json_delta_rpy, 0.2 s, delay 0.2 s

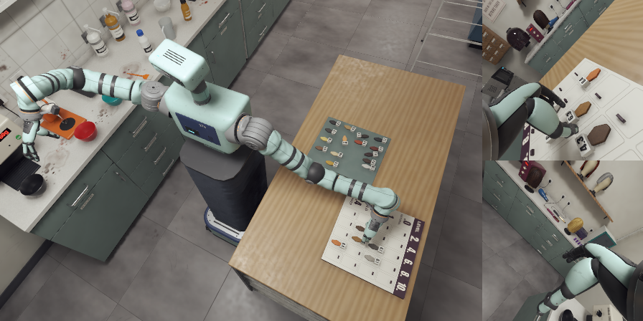R 442 -343 1429, 0 0 -100, 100 0 0, 81, tips 13 -10 103, 18 89 104, 3 90 105. L 77 741 939, 4 -1 -100, -100 -6 -3, 23, tips 12 -15 105, 13 -65 106, 6 -36 58. Base. Camera 553 592 2213, -39 -33 -86, -48 87 -12

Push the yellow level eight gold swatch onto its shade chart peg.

{"right": {"position": {"x": -0.9, "y": -1.0, "z": 0.1}}, "left": {"position": {"x": -41.1, "y": -31.7, "z": 1.6}, "rotation": {"roll": 0.1, "pitch": 0.6, "yaw": 12.2}, "grip": 0.31}}
